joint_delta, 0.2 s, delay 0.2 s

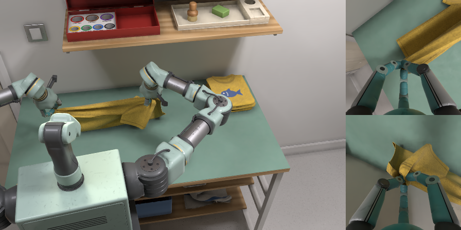R joints 86 56 -78 106 -143 101 114, 579 -323 960, 45 -4 -89, 9 100 0, 4, tips 0 -1 145, 13 7 143, -13 9 145. L joints 96 29 -94 96 -130 84 -51, 617 87 960, 44 -15 -89, -15 -98 10, 1, tips 0 1 146, 1 -9 146, -14 -7 140. Torso joints 314. Base. Camera -563 -117 1993, 69 -19 -70, -25 -97 1

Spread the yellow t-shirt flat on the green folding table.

R475527502562487499536512t500522483i478487485m528482478 L489520490567471506548521t500476483i474523473m517508491
